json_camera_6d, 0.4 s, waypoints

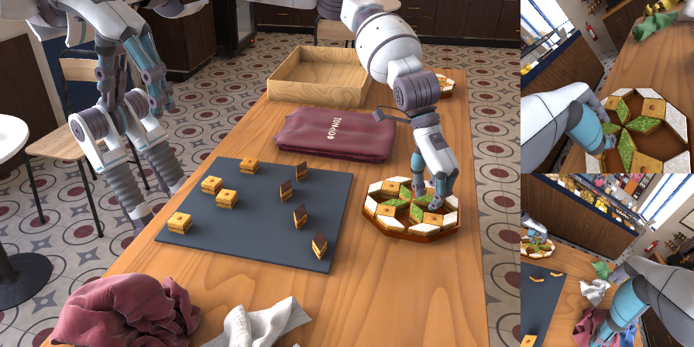R -198 -126 668, 5 84 54, 79 30 -53, 119, tips 21 -14 152, 30 130 154, 6 130 155. L 391 59 1011, 5 84 55, -39 -49 78, 13, tips 22 -33 153, 23 -79 155, 9 -55 81. Base. Camera 652, -5 -84 -54
{"right": {"position": [-0.198, -0.126, 0.668], "rotation": [0.607, -0.453, 0.653, 0.794, 0.299, -0.530], "gripper": 0.119, "thumb": [0.021, -0.014, 0.152], "index": [0.030, 0.130, 0.154], "middle": [0.006, 0.130, 0.155]}, "left": {"position": [0.391, 0.059, 1.011], "rotation": [-0.920, 0.251, -0.300, -0.388, -0.490, 0.781], "gripper": 0.013, "thumb": [0.022, -0.033, 0.153], "index": [0.023, -0.079, 0.155], "middle": [0.009, -0.055, 0.081]}, "base": [0.000, 0.000, 0.000]}

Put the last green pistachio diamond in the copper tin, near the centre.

{"right": {"position": [-0.198, -0.127, 0.668], "rotation": [0.607, -0.454, 0.652, 0.793, 0.299, -0.531], "gripper": 0.119, "thumb": [0.021, -0.014, 0.152], "index": [0.030, 0.130, 0.154], "middle": [0.006, 0.130, 0.155]}, "left": {"position": [0.391, 0.064, 1.013], "rotation": [-0.921, 0.251, -0.299, -0.387, -0.488, 0.782], "gripper": 0.017, "thumb": [0.021, -0.030, 0.153], "index": [0.023, -0.082, 0.155], "middle": [0.009, -0.055, 0.081]}, "base": [0.000, 0.000, 0.000]}
